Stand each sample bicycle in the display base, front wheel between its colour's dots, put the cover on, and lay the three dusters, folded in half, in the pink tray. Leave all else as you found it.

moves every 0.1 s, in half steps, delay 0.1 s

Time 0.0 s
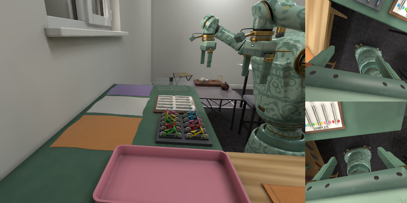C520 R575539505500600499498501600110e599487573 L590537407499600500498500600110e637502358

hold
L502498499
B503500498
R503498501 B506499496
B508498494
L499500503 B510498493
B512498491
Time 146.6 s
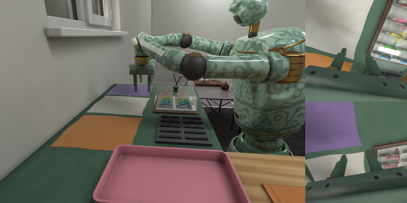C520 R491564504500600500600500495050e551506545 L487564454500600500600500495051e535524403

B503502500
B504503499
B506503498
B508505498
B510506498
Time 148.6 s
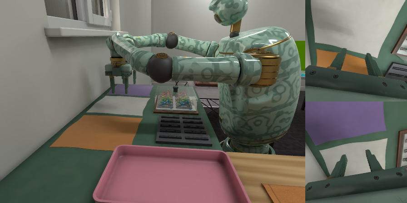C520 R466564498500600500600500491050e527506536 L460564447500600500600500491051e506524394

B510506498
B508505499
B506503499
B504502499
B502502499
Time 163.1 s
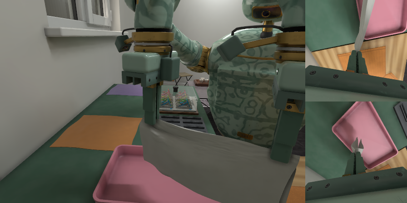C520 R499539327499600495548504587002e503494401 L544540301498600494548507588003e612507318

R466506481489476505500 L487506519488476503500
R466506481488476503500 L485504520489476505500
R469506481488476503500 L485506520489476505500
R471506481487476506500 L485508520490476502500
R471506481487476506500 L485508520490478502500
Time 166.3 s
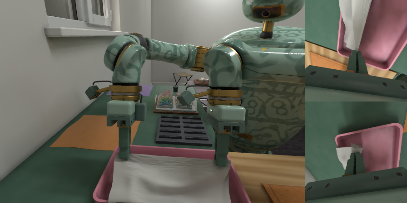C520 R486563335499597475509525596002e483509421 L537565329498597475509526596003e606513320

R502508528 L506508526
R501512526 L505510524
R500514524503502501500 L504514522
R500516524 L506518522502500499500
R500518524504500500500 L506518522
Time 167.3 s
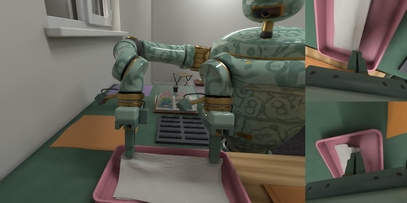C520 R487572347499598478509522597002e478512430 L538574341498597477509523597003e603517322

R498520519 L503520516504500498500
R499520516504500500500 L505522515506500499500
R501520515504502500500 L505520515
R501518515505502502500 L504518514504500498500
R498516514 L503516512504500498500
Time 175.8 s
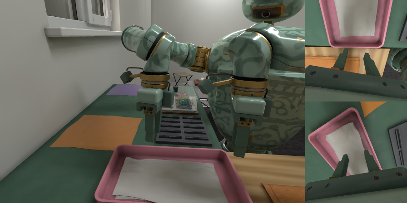C520 R504558349499600495534505594047e486500420 L550558332498600495535505593047e619513313

R539478493505516497503 L523476469505516497503
R528484493504512498500 L516482477504512498500
R520488495504508498500 L513488485504508498500
hold
R503498501 L502498499
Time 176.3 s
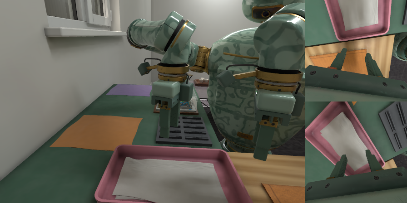C520 R512554347500600500546500589050e489498415 L555554325500600500546500589050e624512311

hold
hold
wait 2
B500500498
L501498502 B500500490
B500500479
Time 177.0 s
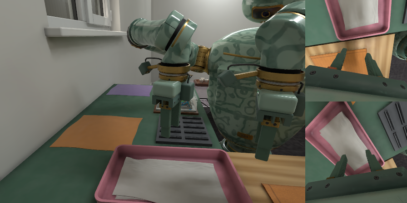C520 R512554348500600500546500589050e489498417 L554554325500600500546500589050e622512311

B500500467
B500500457
B500500447
B500500439
B500500433
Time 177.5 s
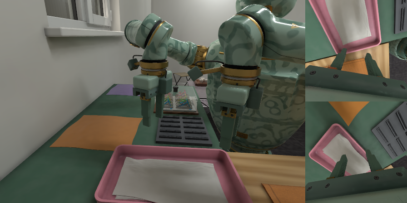C520 R498554365500600500559500581050e486498440 L536554337500600500559500580050e599512313

B500500428
B500500423
B500500421
B500500422
B500500423
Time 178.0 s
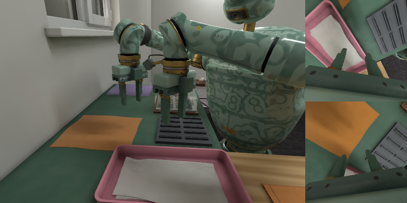C520 R480554403500600500579500561050e489498479 L509554365500600500580500561050e562512325

B500500427
B500500432
B500500438
B500500445
B500500454
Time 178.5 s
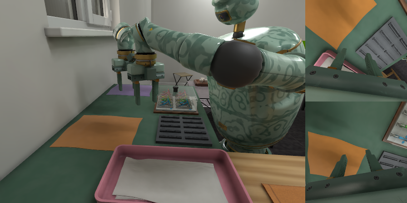C520 R474554441500600500592500538050e501498510 L492554396500600500592500538050e534512343

B500500465
B500500476
B500500487
hold
hold
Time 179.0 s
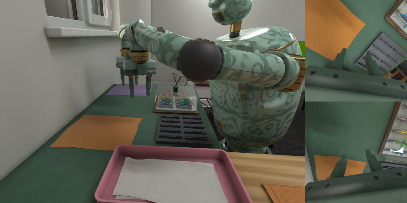C520 R474554455500600500596500529050e507498520 L488554409500600500596500529050e525512350

hold
hold
hold
R498500496500502500500 L496500495500502500500
R496502491500504500500 L488504488500504500500
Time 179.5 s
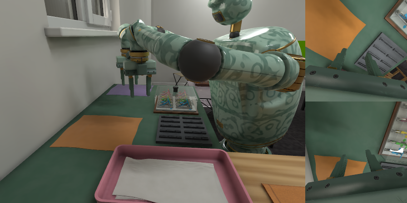C520 R474554455500600500596500529050e507498519 L487554409500600500596500528050e526512350

R490506485500506500500 L478506482500506500500
R486508480500508500500 L470508474500508500500
R484510475500510500500 L460512468501512502500
R481512469501512502500 L453516461501514502500
R476516463501516502500 L449516458500516500500
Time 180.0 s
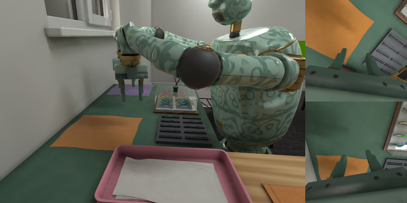C520 R470556449500600500598500521050e505500512 L478557401500600500598500520050e525517349

R474516459498518501500 L446516457500516500500
R472516460498518501500 L445516458501516502500
R471516458501516502500 L445516458499516503500
R473518457501516502500 L446516457499516503500
R474516459499516503500 L446514457499516503500
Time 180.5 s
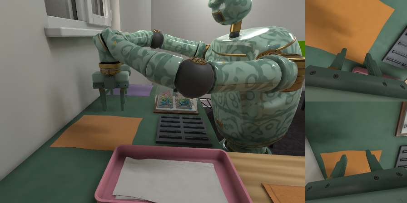C520 R462561437500600500600500504050e503505497 L463562388501600500600499505050e523523353

R477514465498516501500 L447514459499514503500
R479512470500514500500 L448514460499514503500
R484510475501510502500 L458512467499512503500
R485508478499508503500 L467508473499510503500
R489504485499506503500 L476502482500506504500
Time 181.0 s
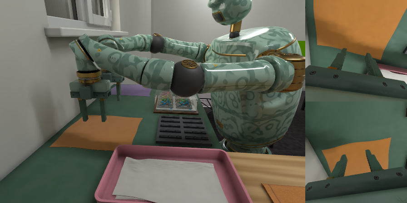C520 R456565429500600500600500493050e504509484 L452567378501600500600499493050e520524363

R494502492500504500500 L483500488499504503500
R499500494500502500500
L498498501
hold
R501498502
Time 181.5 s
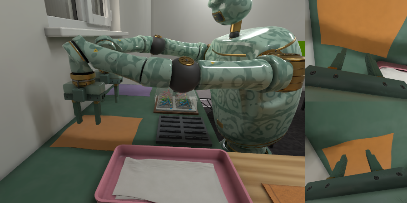C520 R455565428500600500600500491050e504510481 L450567376500600500600500491050e520523366

R501500502 L500500500
R500508500 L502508499
R502518499 L504520498
R502532499 L505532496501500502500
R501542502 L505542496
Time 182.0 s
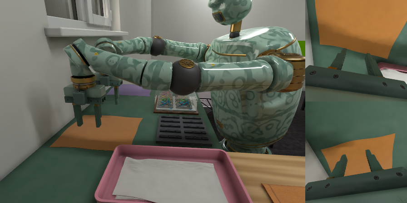C520 R455569428500600500600500491050e504512481 L450572376500600500600500491050e520526363

R501546502498498501500 L505544496
R501542502 L505542497
R502536499 L504538498
R502532499 L504532498
R502526499 L502524499
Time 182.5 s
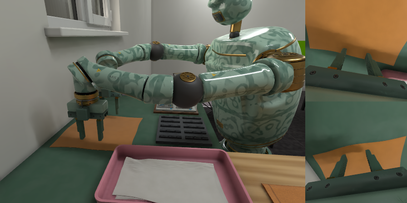C520 R455581428500600499600500491050e503519482 L451583375499600500600501491050e521533361

R503518501 L501518502
R503512501 L501514502
R500508500 L502510499
R500506500 L502506499
R502506499 L500506500
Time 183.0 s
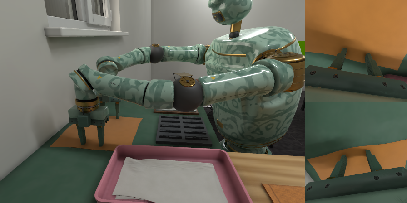C520 R455584428500600499600500491050e503521482 L451587375499600500600501491050e522535361

hold
hold
R503504501502500499490 L500504500500500500497
R503504501502500499490
R500504500500500500491 L500504500501500502497
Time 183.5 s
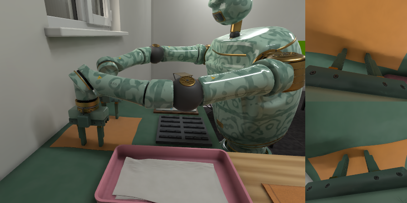C520 R455585428500600499600500491041e503521482 L451587375500600500600500491048e521535362

R498504501
L498504501501500502497
R498504501500500500503
L498504501500500500497
hold
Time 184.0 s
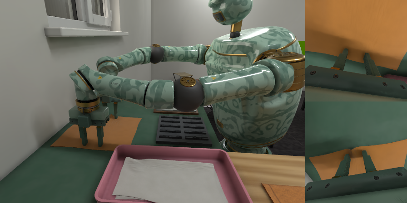C520 R455585428500600499600500491033e503521482 L451587375500600500600500491040e521535362

L498504501499500503497
hold
L498504501501500502497
hold
hold
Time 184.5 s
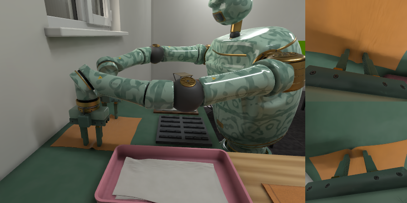C520 R455585428500600499600500491036e503521482 L451587375500600499600500491035e522535361

R500504500500500500490 L498504501501500502497
R500504500500500500490
R500504500500500500493 L498504501500500500497
hold
L498504501501500502497
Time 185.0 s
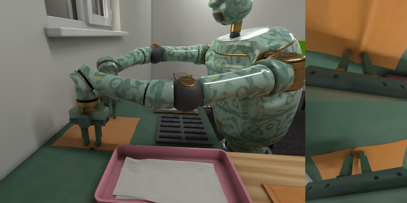C520 R455585428500600499600500491020e503521482 L451587375500600499600500491030e521535362

hold
L498504501501500502497
hold
R498504501500500500503 L498504501500500500497
hold
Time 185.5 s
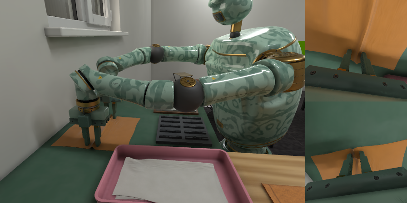C520 R455585427500600499600500491021e503521482 L451587375500600499600500491023e522535361

L498504501501500502497
hold
hold
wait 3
L500504500500500500503
hold
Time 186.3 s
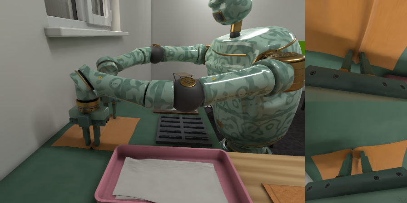C520 R455585428500600499600500491023e503521482 L451587375499600500600501491020e522535361

hold
R501504502 L500504500500500500497
hold
hold
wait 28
R500504500500500500490 L500504500501500502497
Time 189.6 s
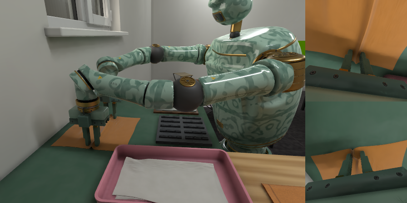C520 R455585428500600499600500491023e503521482 L451587375500600499600500491020e521535361

R500504500500500500490
R501504502500500500491 L500504500500500500497
hold
L497504499500500500497
hold
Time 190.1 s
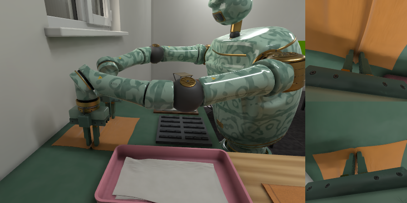C520 R455584428500600499600500492008e503521482 L451587375500600499600500491013e521535361

L498502501501500502497
hold
L500504500500500500497
hold
L500504500500500500504
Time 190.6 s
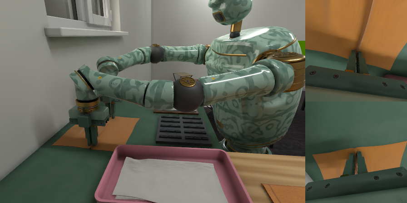C520 R455584428500600499600500491008e503521482 L451587375500600500600500491005e522535361

L500502500500500500497
L500504500500500500497
hold
hold
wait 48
R500504500500500500538 L500502500500500500540
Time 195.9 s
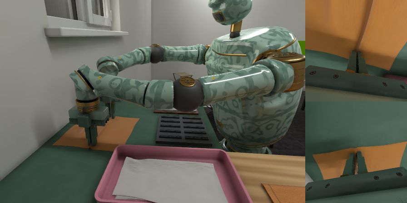C520 R455584428500600499600500491008e503521482 L451587375499600500600501491003e521535361

L500502500500500500540
L500504500500500500526
R503504501 L502504499
hold
hold
R503506501501500502500
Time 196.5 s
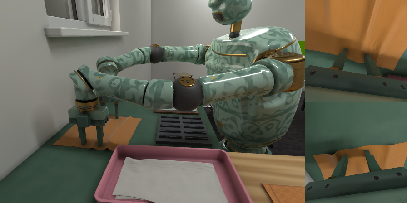C520 R455584428500600499600500491046e503521482 L451587375499600500600501491046e521535362

R502506499501500502490 L504506498500500500497
R502506499501500502490
R503506501501500502490 L502506499500500500497
L500506500500500500497
hold
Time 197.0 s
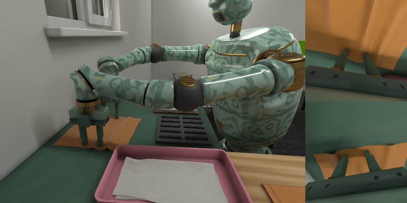C520 R455584428499600499600501491036e503521483 L451587375500600500600500491040e522535362

R497506499500500500490 L497506499501500502497
R497506499500500500490
R496506502501500502490 L497506499500500500497
R496506502501500502490
R496506502501500502491 L497506499501500502497
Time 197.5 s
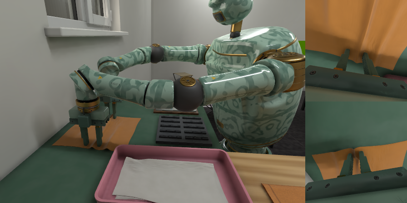C520 R455584428499600499600501491017e503521482 L451587375500600500600500491035e521535362

R496506502501500502491
R498506501 L499506498501500502497
hold
L497506499498500501497
hold
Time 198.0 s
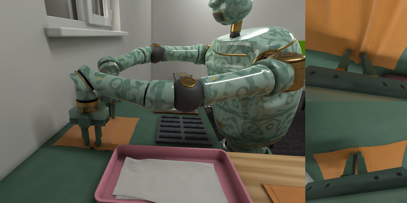C520 R455584428498600499600502491008e503521483 L451587375500600500600500491027e522535361

L498506501500500500497
hold
L498506501501500502497
hold
L497506499501500502497
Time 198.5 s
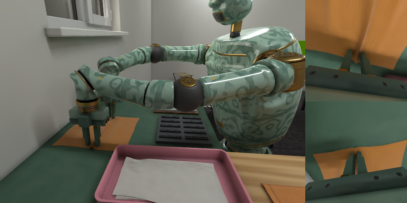C520 R455584428498600500600502491008e503521483 L451587375499600500600501491022e522536361

hold
L498506501500500500497
hold
L498506501500500500497
hold
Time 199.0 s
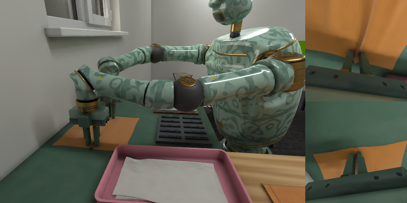C520 R455584428498600499600502491008e503521483 L451587375500600500600500491015e521535362

L498506501501500502497
hold
L499506498500500500497
hold
L497506499500500500497
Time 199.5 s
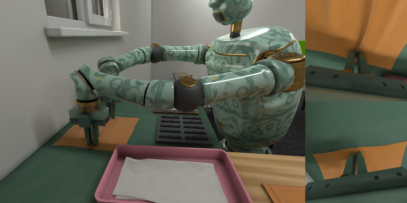C520 R455584428498600499600502491008e503521483 L451587375500600500600500491010e522535361

hold
L500506500500500500497
hold
hold
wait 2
L500506500500500500507
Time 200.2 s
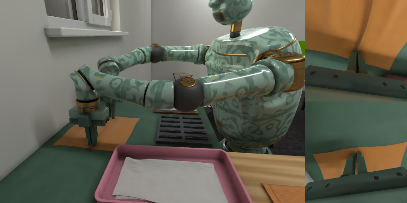C520 R455584428498600499600502491008e503521483 L451587375499600500600501491002e522535361

hold
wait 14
R498498501 L500498500
R497490499 L500488500
R497482499500500500495 L500480500
R500476500 L501476502
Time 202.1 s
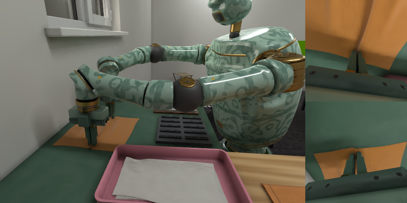C520 R455583427498600500600502491005e503520482 L451586375500600500600500491003e521535361

R502476499 L504476503
R502476499 L503478501
R502472499 L502474499
R502470499 L503468501
R503464501 L501462502
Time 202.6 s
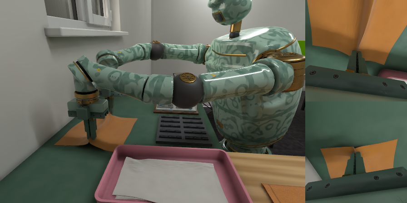C520 R455576427498600500600502492002e503516482 L451579375499600500600501490003e521531361

R503458501 L502460499
R501456502 L503456501
R500454500 L503454501
R502456499 L502454499
R503456501 L503456501
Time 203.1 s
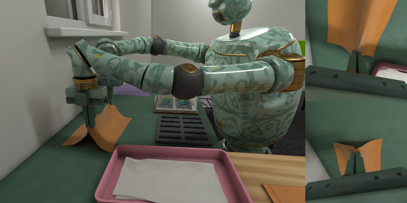C520 R455565427498600500600502492002e504509481 L451567375499600500600501490003e521525362

R504456503 L504456503
R504454503 L506456504
R510456506 L512458506
R516458510 L516460510
R521462517 L521462517
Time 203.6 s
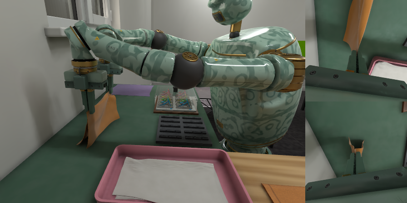C520 R456554428498600500600502492002e506502483 L452556376499600500600501491003e521519362

R525464521497502499500 L527464520
R530466521 L532468520
R531470523 L533470522
R531470523502500499500 L533470522
R531468523 L533470522499500498500
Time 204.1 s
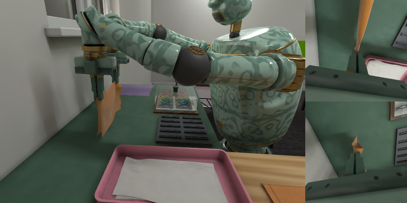C520 R463545434498600499600502491002e506495494 L459547382498600500600501491003e523515356

R531470523 L533472522
R528472522 L530474521
R524478518 L524478518
R517484512 L516484510
L509492505
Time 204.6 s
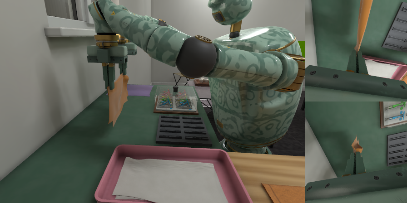C520 R470538440498600499600502491002e508490502 L466540387499600499600501490003e525510354

hold
R500498500
hold
R503498501
hold
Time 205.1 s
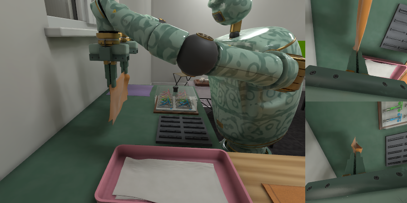C520 R471537440498600500600501491002e508490502 L467539388499600500600501490003e525509354

hold
hold
hold
hold
hold
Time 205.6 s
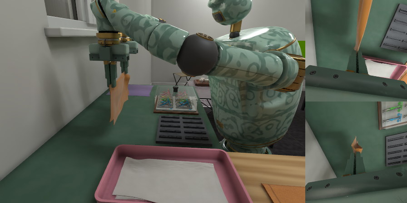C520 R471537440498600500600502491002e508490502 L467539388499600500600501490003e525509354

hold
hold
hold
hold
hold
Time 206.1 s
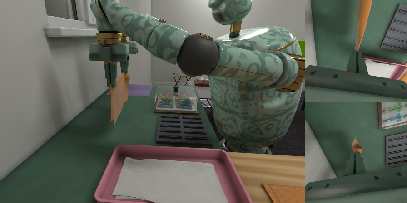C520 R471537440498600500600502491002e508490502 L467539388499600500600501490003e525509354

hold
hold
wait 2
B500500503
B500500510
B500500522
